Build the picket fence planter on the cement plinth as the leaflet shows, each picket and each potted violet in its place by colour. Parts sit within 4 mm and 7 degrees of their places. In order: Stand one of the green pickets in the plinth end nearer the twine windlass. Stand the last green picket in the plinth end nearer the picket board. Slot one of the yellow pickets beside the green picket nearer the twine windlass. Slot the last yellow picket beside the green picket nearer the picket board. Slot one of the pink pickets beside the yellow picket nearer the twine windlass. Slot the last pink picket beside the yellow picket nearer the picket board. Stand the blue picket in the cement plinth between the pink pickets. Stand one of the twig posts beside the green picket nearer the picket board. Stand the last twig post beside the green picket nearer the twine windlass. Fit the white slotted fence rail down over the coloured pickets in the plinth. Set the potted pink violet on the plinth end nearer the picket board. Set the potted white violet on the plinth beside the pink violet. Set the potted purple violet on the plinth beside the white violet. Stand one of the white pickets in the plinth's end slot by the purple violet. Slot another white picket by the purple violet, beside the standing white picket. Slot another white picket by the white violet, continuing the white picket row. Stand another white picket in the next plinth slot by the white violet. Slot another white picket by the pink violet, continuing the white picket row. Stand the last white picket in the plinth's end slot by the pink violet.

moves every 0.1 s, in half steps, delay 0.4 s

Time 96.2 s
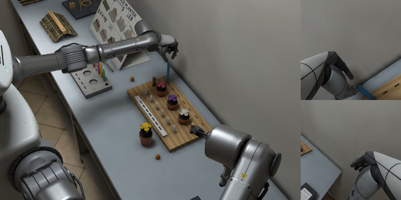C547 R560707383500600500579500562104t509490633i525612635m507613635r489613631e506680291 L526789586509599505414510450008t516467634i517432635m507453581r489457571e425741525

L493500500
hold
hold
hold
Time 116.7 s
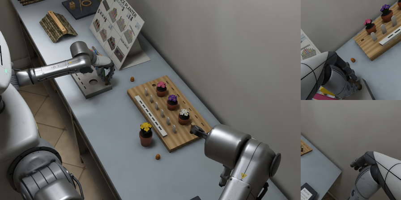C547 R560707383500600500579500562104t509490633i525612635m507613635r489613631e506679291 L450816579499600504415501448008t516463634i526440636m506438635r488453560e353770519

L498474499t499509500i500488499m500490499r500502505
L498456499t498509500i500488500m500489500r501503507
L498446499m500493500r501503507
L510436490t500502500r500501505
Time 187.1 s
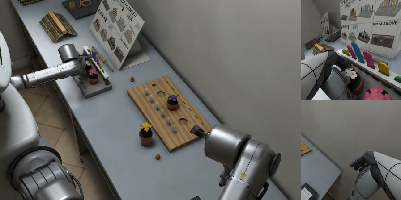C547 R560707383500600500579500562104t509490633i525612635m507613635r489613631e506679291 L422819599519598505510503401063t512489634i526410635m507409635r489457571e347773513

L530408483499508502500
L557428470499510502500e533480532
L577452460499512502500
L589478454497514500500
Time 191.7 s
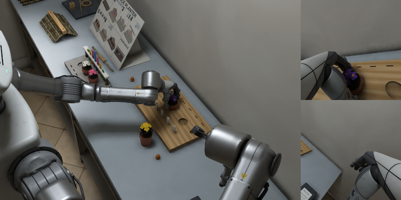C547 R560707383500600500579500562104t509490633i525612635m507613635r489613631e506679291 L529821544517598489450499413063t512489634i526410635m507409635r489457571e421765506

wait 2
Lt501496500i500504500m500503500
Lt501495500i500506500m500505500
Lt501495500
Lt501496500i500505500m500505500
Lt501496500i500505500m500505500
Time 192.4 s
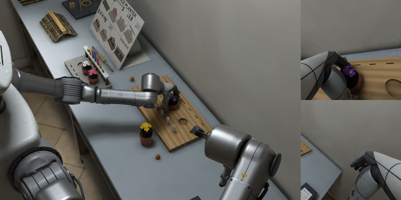C547 R560707383499600500579500562104t509490633i525612635m507613635r489613631e506679291 L529823544518598490450500413063t512489634i526410635m507409635r489457571e421765505

Li500504500m500505500
Lt501496500i500504500m500504500
Li500504500m500504500
Lt501496500i500504500m500504500
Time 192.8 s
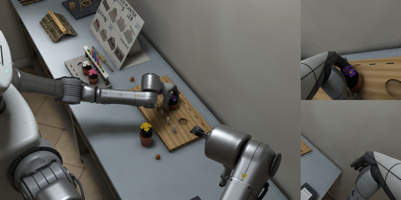C547 R560707383499600500579500562104t509490633i525612635m507613635r489613631e506679291 L529823544518598490450500413050t513483634i526417635m507416635r489457571e421765505

Lt500501500i500499500m500504500
Lm500504500
Lt500497500i499502500m500501500
Lt501487498i499506499m500503499r500500498
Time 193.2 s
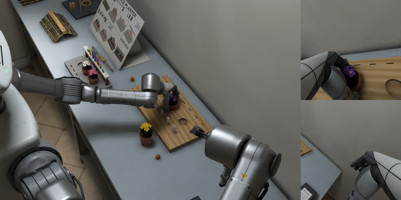C547 R560707383499600500579500562104t509490633i525612635m507613635r489613631e506679291 L529823544518598490450500413042t514480634i526421635m507422635r489457571e421765505

Lt502480496i499510498m500506497r500500497
L497490500t501480496i499510498m500508497r500500497e502492507
L497474500t501481496i499511498m499509497r500500497
L494452501t501482496r500500497
L493432502500498500500t501482496r500500497
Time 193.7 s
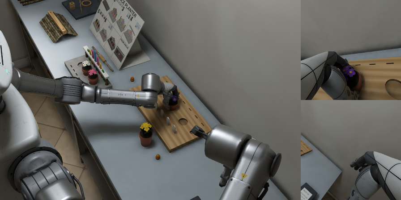C547 R560707383499600500579500562104t509490633i525612635m507613635r489613631e506679291 L529823544518598490450500413039t514478634i526422635m507424635r489457570e421765505

L489416504500496500500t501482496m500508498r500500497
L483402510500492500500t501482496r500499497
L470400517499492502500t501482496r500499497e490478533
L456404525500492503500t501482496e482478537
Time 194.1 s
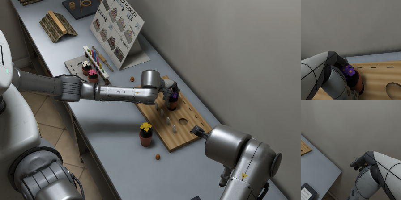C547 R560707383499600500579500562104t509490633i525612635m507613635r489613631e506679291 L529816544518598490451500413037t514477633i526422635m506425635r489457566e420764507

L440418537500490503500t501482496r500499498e471486536
L424436545499488502500t500482496e459494535
L415458551499488502500t500482496r500498499e448500533
L408478556500488503500t500482496
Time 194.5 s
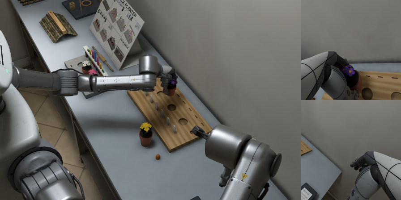C547 R560707383499600500579500562104t509490633i525612635m507613635r489613631e506679291 L525796547518598491455500410037t514477633i526422635m506425635r489456562e417762512

L404492558500486503500t500482496
L403498557500486500500t500482496
L404498555500486500500t500482496
L405498557500486503500t500482496e436500519
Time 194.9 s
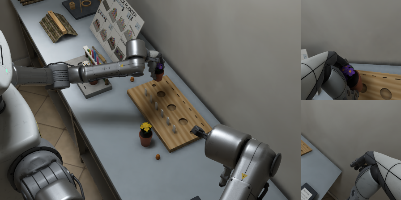C547 R560707383499600500579500562104t509490633i525612635m507613635r489613631e506679291 L509784556519598493463500407037t514477633i526422635m506425635r489454561e407761520

L405500557500486503500t500482496e436496519
L404500558500486503500t500482496e436496515
L404498558500486500500t500482496e439496512
L405498557500486500500t500482496e440496510
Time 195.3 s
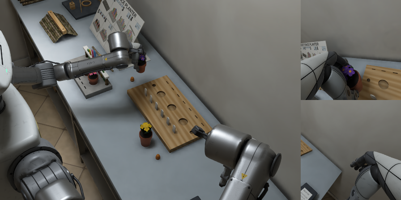C547 R560707383499600500579500562104t509490633i525612635m507613635r489613631e506680291 L489784569519598495473501404037t514477633i526422635m506425635r489453561e392764524

L404498555500486503500t500482496e441494509
L405498554500486503500t500482496e442490507
L407498555502486501500t500482496e444488505
L407498555502486501500t500482496
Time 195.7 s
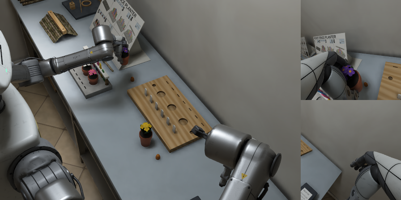C547 R560707383499600500579500562104t509490633i525612635m507613635r489613631e506680291 L469784581519598497483501401037t514477633i526422635m506425635r489453561e377763527

L405498557502486501500t499482496
L405498557502488501500t499482496
L407500555502488501500t499482496
L405500554502488501500t499482496
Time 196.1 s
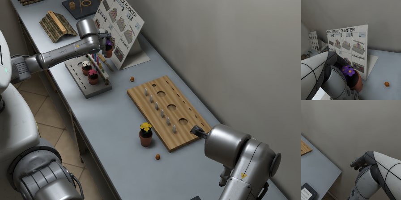C547 R560707383499600500579500562104t509490633i525612635m507613635r489613631e506679291 L449784593518598500494501400037t514477633i526422635m506425635r489453560e364762528

L411514553502490501500t499482496e456486499
L420538547500492500500t499482496e464494495
L439566535500492500500t499482496e481510486
L464588518502492501500t499482496e498526479
